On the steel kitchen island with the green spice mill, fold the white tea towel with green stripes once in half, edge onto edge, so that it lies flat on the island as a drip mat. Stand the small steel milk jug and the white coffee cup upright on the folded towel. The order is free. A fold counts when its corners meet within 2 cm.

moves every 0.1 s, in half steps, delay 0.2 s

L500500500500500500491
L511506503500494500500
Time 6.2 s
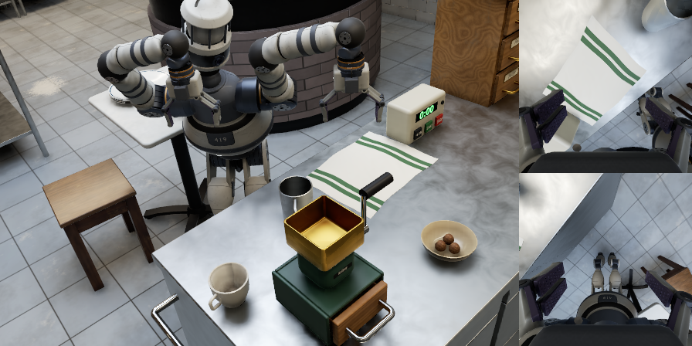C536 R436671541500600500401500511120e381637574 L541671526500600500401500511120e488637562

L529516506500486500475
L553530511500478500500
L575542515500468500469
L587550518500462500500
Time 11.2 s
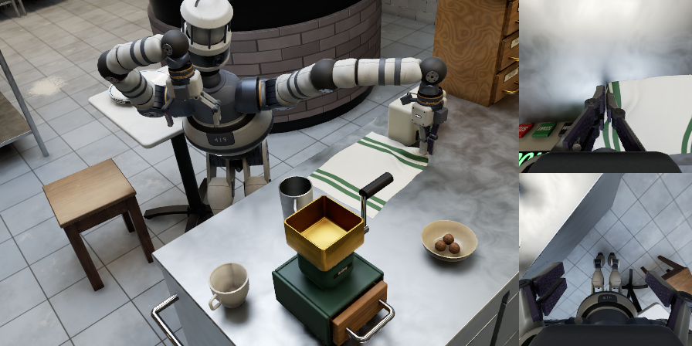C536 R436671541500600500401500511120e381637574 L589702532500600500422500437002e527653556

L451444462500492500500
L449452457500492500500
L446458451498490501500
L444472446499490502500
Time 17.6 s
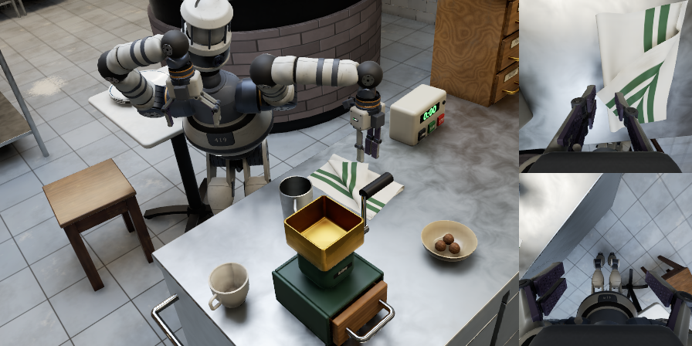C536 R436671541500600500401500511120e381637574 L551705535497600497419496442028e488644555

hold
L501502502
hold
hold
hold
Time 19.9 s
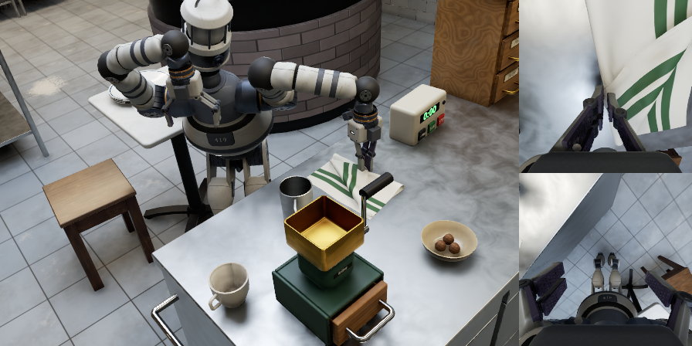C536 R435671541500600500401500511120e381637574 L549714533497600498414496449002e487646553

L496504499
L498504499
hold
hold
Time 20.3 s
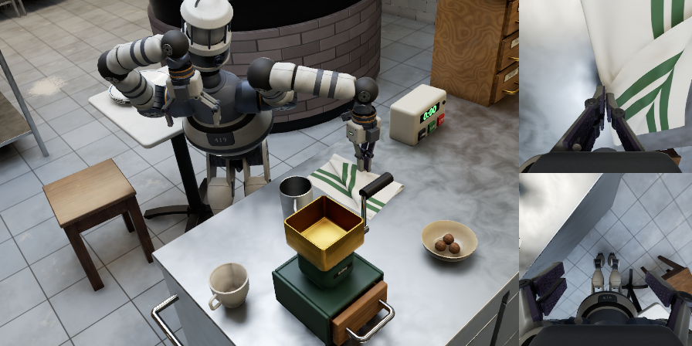C536 R435671541500600500401500511120e381637574 L548714533497600498414496449002e486646553

hold
L496480493501502498500
L490460488503506497500
L488450487503508495500
L489456491503508495500
L494474493
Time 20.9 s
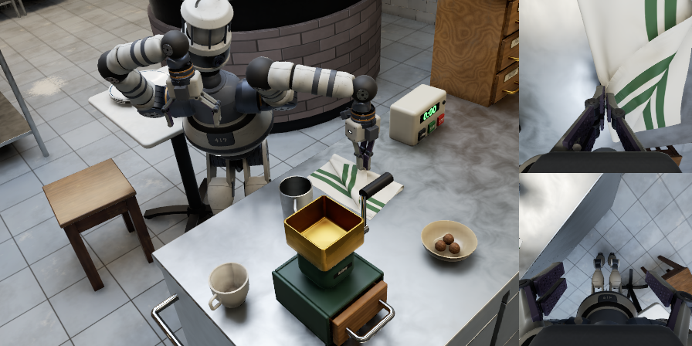C536 R436671541500600500401500511120e381637574 L547709531498600499413498451002e484645555

hold
hold
L500500500
hold
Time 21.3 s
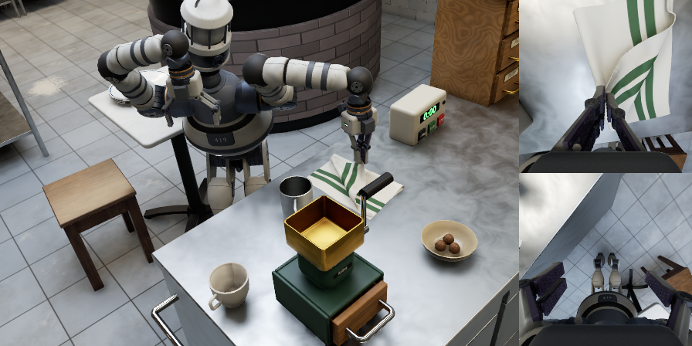C536 R436671541500600500401500511120e381637574 L546704530500600500412500453002e483644556

hold
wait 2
L498498499
L484488494500508500500
L466476489500518500500
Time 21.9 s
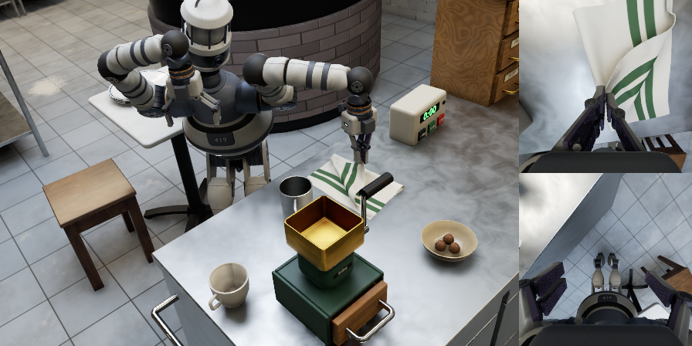C536 R436671541500600500401500511120e381637574 L546704530500600500412500453002e483644556

L450470486500526500500e465494515
L444470486501528502500e461496516
L442478486501528502500e463496517
L441486491501528504500e466496519
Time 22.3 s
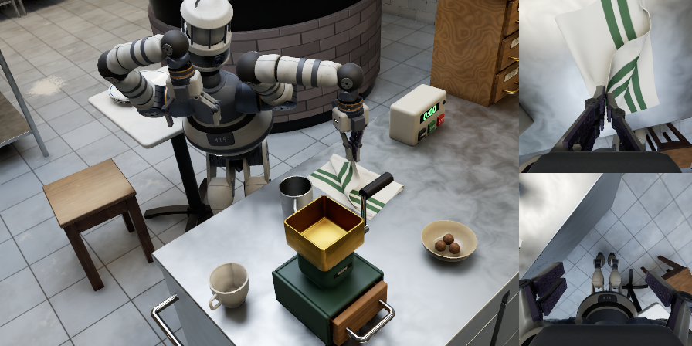C536 R436671541500600500401500511120e381637574 L537699528500600500406500467002e477643558

L441498492504528505500e467502514
L443508496504528505500
L447518497504526507500
L449522498504526507500e483490520
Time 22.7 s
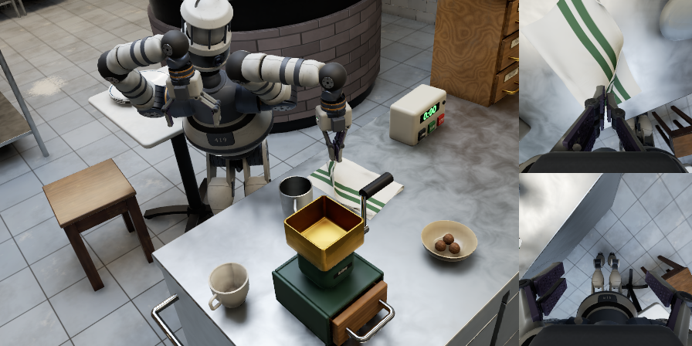C536 R436671541500600500401500511120e381637574 L526698526498600502401499485002e470643562

L456526499504522505500e493480525
L462528499503516503500e497478526
L468530499503508503500e499484519
L473532500e500488515
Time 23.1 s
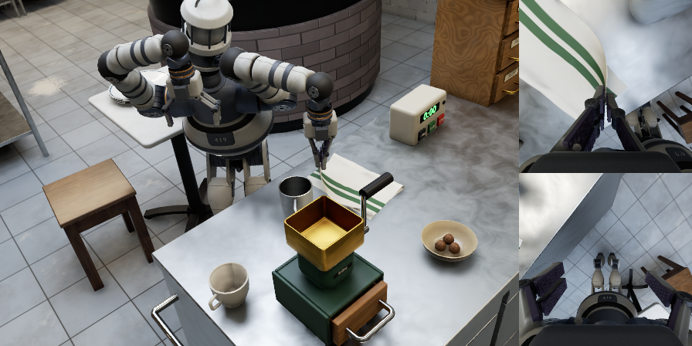C536 R436671541500600500401500511120e381637574 L517703526496600505400496500002e467641566

L477532501e499492511
L482530501501500502527e500496506
L487518500
hold
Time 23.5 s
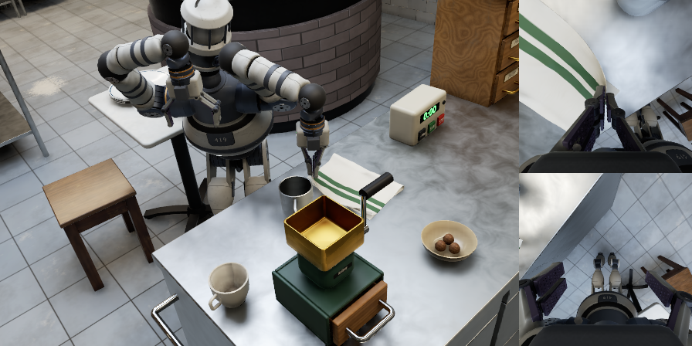C536 R435671541500600500401500511120e381637574 L512710526494600506400494501002e467639568

hold
L500500500
hold
hold
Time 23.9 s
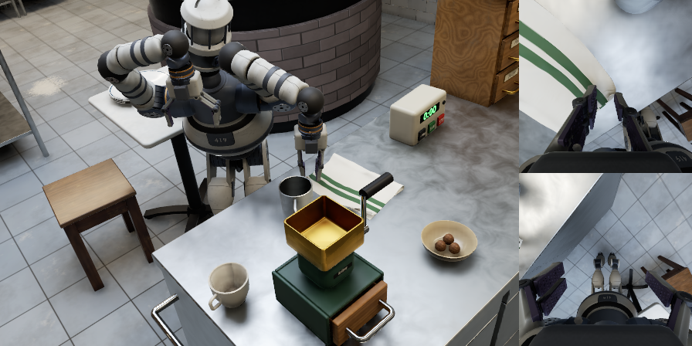C536 R436671541500600500401500511120e381637574 L511710526494600506400494501029e467639568

L490498503503500503500
L481498508505500509500
L476496509505500511500
L476498509505500511500
L479502506504500507500
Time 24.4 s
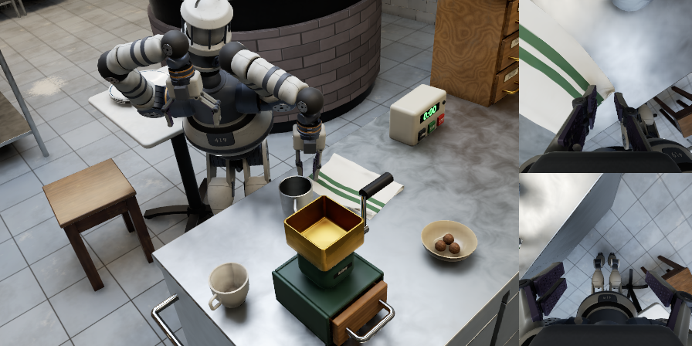C536 R436671541500600500401500511120e381637574 L509710527490599509401490501029e467639568

L482506503504500505500
L486510502503500503500
L490512501502500501500
L494508502
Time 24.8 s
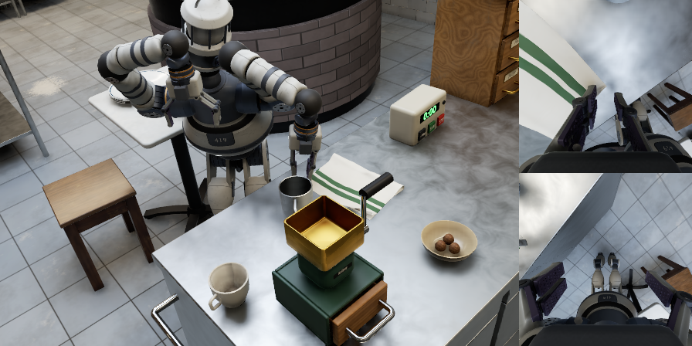C536 R436671541500600500401500511120e381637574 L505711528486598511401486501029e467639569

hold
hold
hold
L499476498503500503506
L499448498506500505520
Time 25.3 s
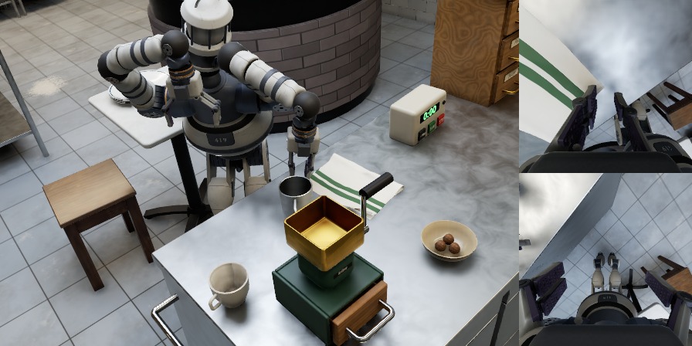C536 R436671541500600500401500511120e381637574 L504712528486598512401486501029e466639569

L500422494505498503500
L499412490504496501540
L496400480499492498540
L494392473496490495540e514490504
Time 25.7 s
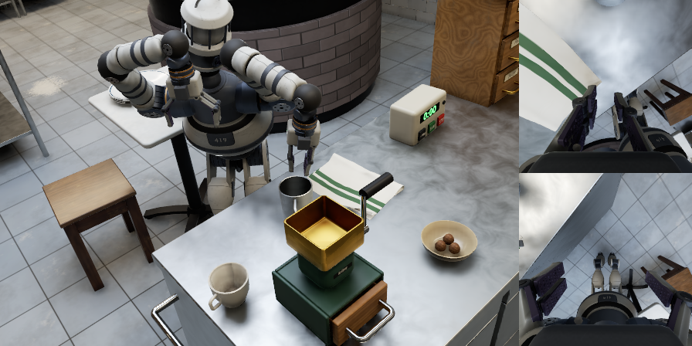C536 R436671541500600500401500511120e381637574 L504701527484598514401484500029e470636570

L492392465496490493540e515496495
L493400454493488492540e526500484
L492432431493486490535
L493470408490484488500
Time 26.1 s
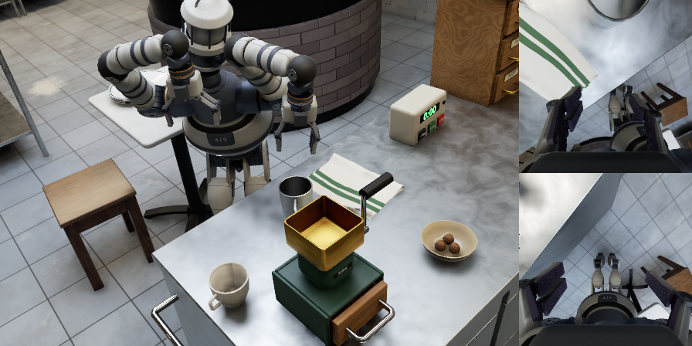C536 R435671541500600500401500511120e381637574 L503680522488599511401488494095e473635570

L491514394490484488500
L494544395491484490500
L495560406491486492500
L498560417491488492500
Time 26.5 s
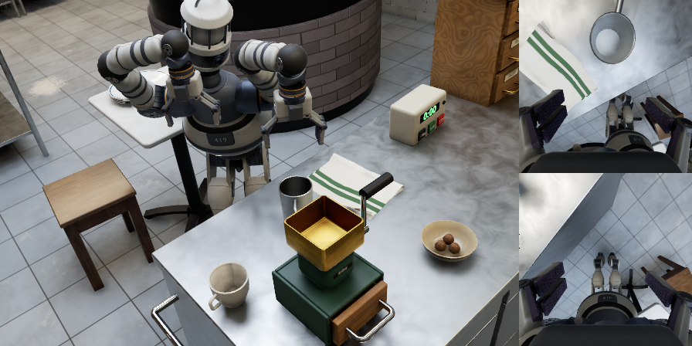C536 R436671541500600500401500511120e381637574 L501676504495600506401496484119e481642559

L498550436493492496500
L497536455493496498500
L499518477496498499500
L499508490
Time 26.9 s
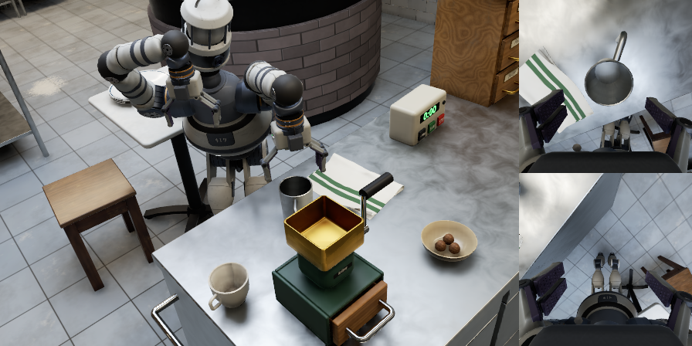C536 R436671541500600500401500511120e381637574 L501687489500600501403500477119e485650551

hold
hold
L500500500
L500508500
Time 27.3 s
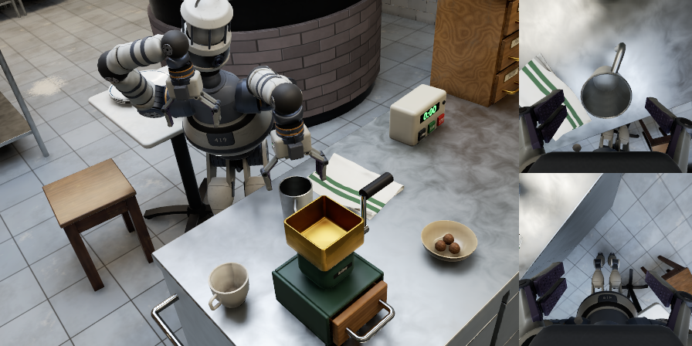C536 R436671541500600500401500511120e381637574 L501688488500600501403500476119e485651550

L500526500
L499544498
L499550498e466512504
L499546498498500499500e468510499
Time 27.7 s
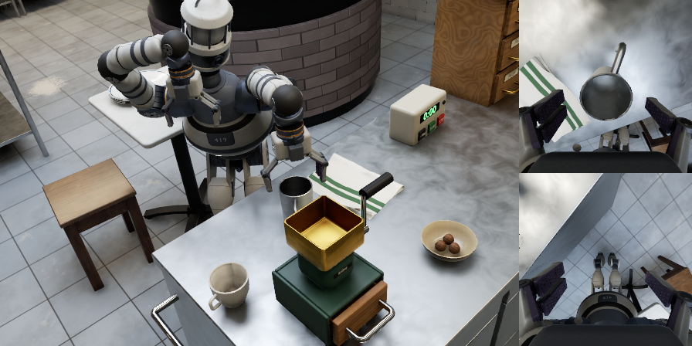C536 R436671541500600500401500511120e381637574 L501693488500600500403500476119e483651551

L499538498
L500524500
L500510500
L500502500
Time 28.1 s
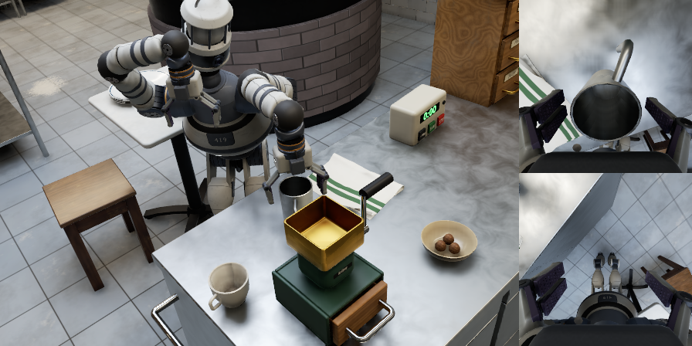C536 R436671541500600500401500511120e381637574 L500701487500600499403500476119e478652551

hold
L500500500500500500460
L500500500500500500460
L500500500500500500460
L500500500500500500460
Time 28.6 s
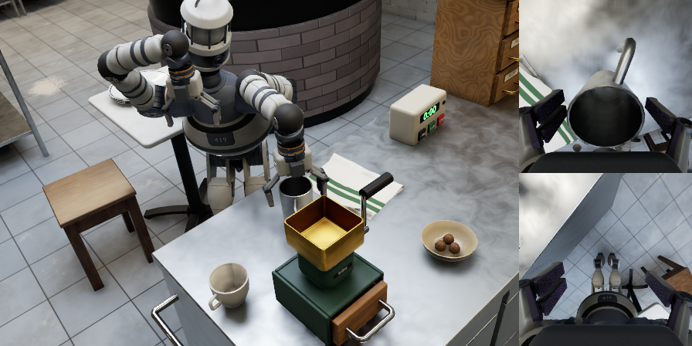C536 R436671541500600500401500511120e381637574 L500701487500600499403500476117e478652551

L500500500500500500468
hold
hold
hold
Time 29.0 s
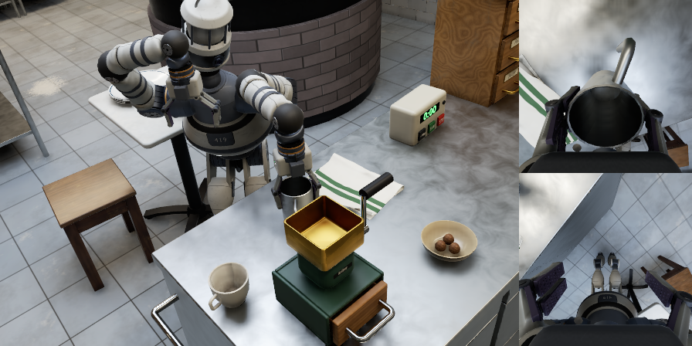C536 R435671541500600500401500511120e381637574 L500701487500600499403500476078e478652551

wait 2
L504478505502500499500
L510458512502502499500
L520446525502508499500
L531452541501514502500
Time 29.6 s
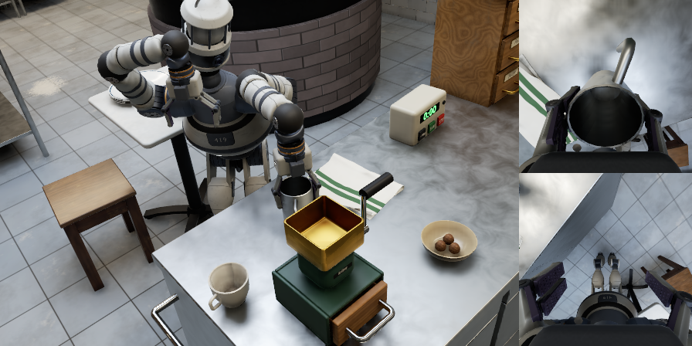C536 R436671541500600500401500511120e381637574 L501699488500600500403500477078e479651551

L545466562501522502500
L559480578502530499500
L564488589501534498500e483456547
L567492593501536498500e491460547
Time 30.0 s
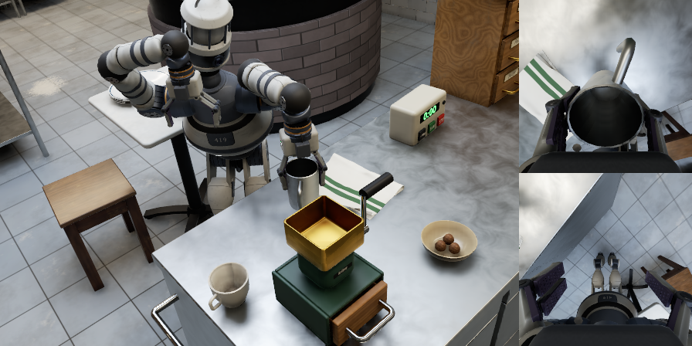C536 R436671541500600500401500511120e381637574 L510690499499600500400499491078e479643558

L567494591502536499500e501462546
L564498589504536499500e511464543
L556502577502528499500e507472531
L545514562502522499500e499488517
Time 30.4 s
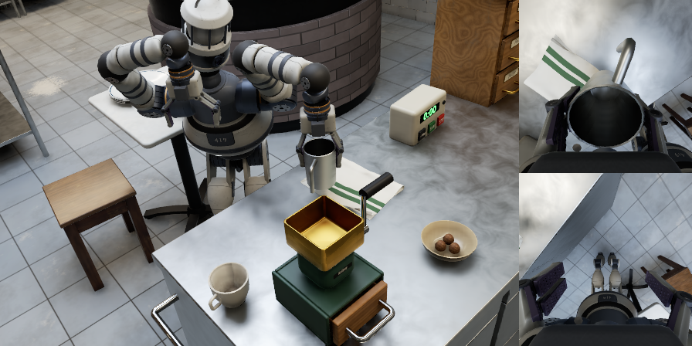C536 R435671541500600500401500511120e381637574 L521689514499600500401499512078e478635567

L532524543
L521532529
L511520516
hold
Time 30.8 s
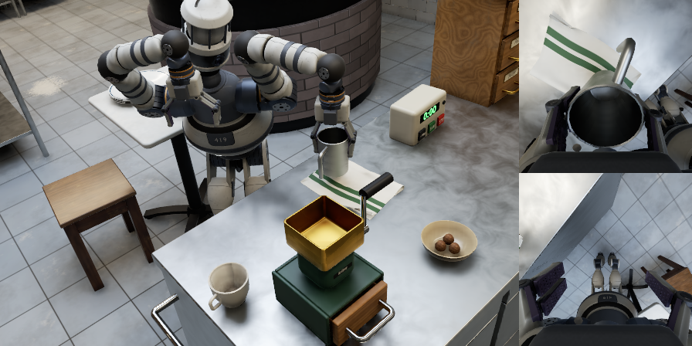C536 R436671541500600500401500511120e381637574 L529693526499600500403499525078e479633570

L500500500
hold
L500500500
L500506500
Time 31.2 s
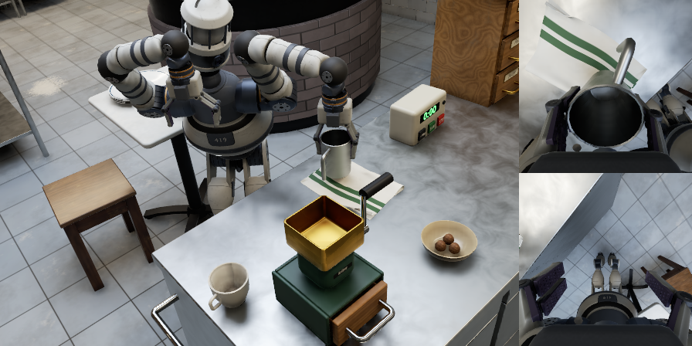C536 R436671541500600500401500511120e381637574 L530695527500600501403499524078e478633570

L499516502499500498500
L499524502
L501522502
L500518500
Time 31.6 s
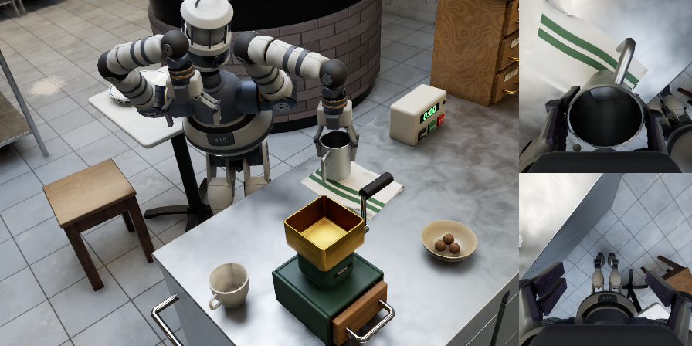C536 R436671541500600500401500511120e381637574 L530697527500600501403500524078e478634570

L500514500498500501500
L498510501498500501540
L500504500500500500540
L499502498500500500540
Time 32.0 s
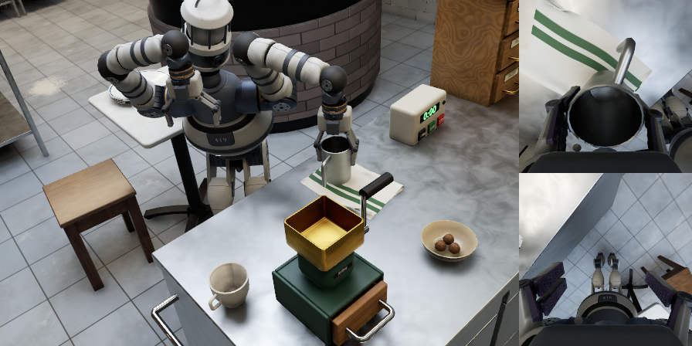C536 R436671541500600500401500511120e381637574 L530700527500600500403500524078e478634569

L499502498500500500539
L500500500
hold
hold
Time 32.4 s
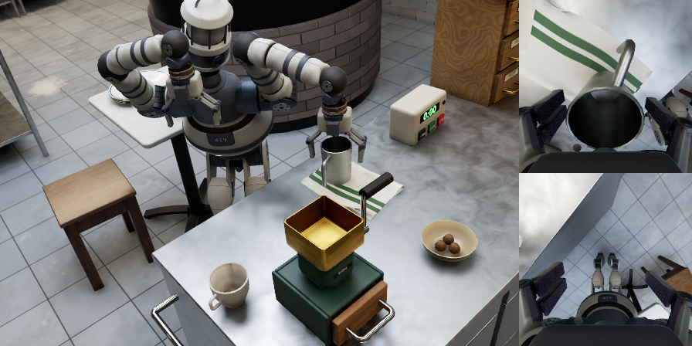C536 R436671541500600500401500511120e381637574 L530701527500600500403500525118e478634569

hold
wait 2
L500472500
L499444498e499496504
L502422493e507496502
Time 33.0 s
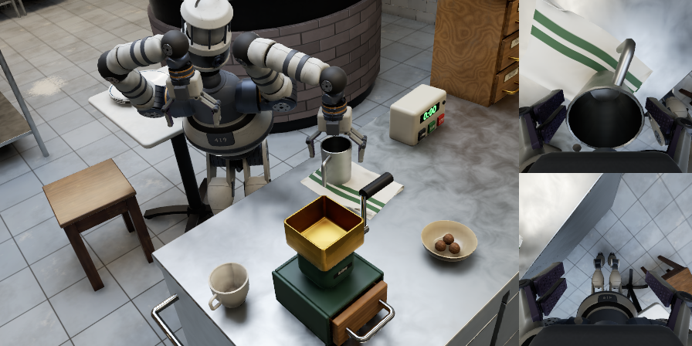C536 R436671541500600500401500511120e381637574 L530699527500600500403500525120e478634570

L506418486501498502482e517500495
L511436480501486502500e521508481
L513460475501474502462e520518469
L514480471501466502500e521520467
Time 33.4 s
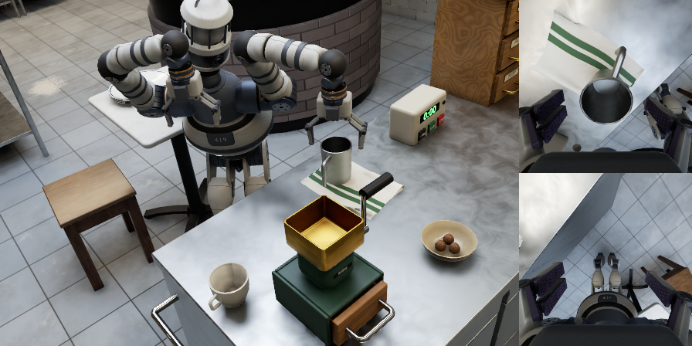C536 R435671541500600500401500511120e381637574 L531686525500600500403500523120e480634569

L517490468501462502460e526518469
L520496463499460502464e531518470
L520500461499460502467
L520502461499460502500
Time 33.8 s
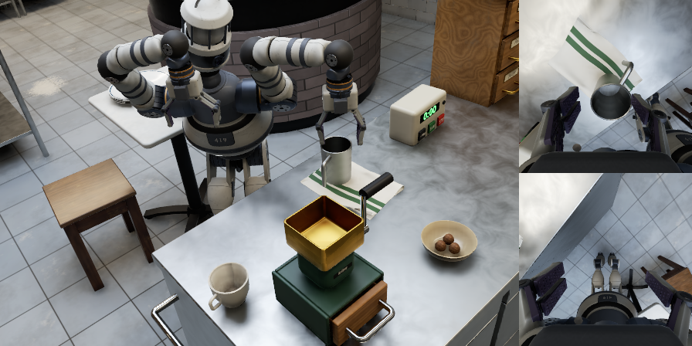C536 R436671541500600500401500511120e381637574 L534681520499600500400499500072e485637562

L520504461498460501480
L520508461498460501500
L520512461498460501479
L521520458497460503500
